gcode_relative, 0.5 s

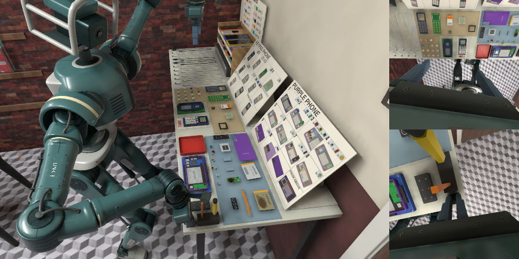R 415 -339 20, 24 4 -97, 20 -98 1, 11. L 381 263 401, 0 0 -100, 0 -100 0, 110. Base. Camera 488 -760 776, -9 75 -65, 99 11 -2

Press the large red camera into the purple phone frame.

T1 G91 G1 X0.4 Y-0.2 Z-0.2 A0.0 B0.0 C0.0 S25.8
